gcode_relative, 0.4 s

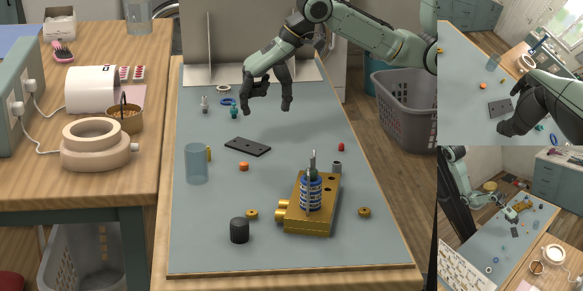R 488 -41 128, -3 0 -100, 98 -19 -3, 48, tips 19 10 149, 19 102 150, 8 53 89, -13 48 80. Base. Camera 1059 1447 808, -26 -86 -44, -95 31 -3

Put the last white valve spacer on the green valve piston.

G91 G1 X-5.7 Y-95.3 Z-15.7 A0.1 B-0.6 C-2.8 S48.0
